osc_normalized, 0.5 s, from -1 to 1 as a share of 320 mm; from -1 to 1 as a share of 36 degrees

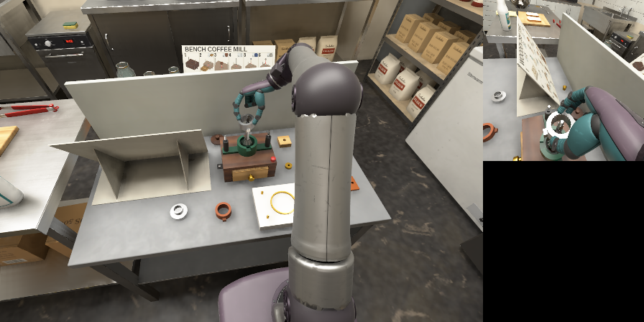R 602 32 993, -35 25 -90, 59 81 -1, 42, tips 15 17 124, 24 71 125, 6 78 126, -10 43 56, -22 41 51. Base. Head -9 50. Camera 19 141 1482, 63 -10 -77, -15 -99 0

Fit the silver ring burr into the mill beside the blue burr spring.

[-0.001, -0.001, -0.178, 0.000, 0.000, 0.000, 0.43, 0.000, 0.000, 0.000, 0.000, 0.000, 0.000, 0.000, 0.000, 0.000, 0.000, 0.000, 0.000, 0.000, 0.000, 0.000, 0.000, 0.000, 0.000, 0.000, 0.000]
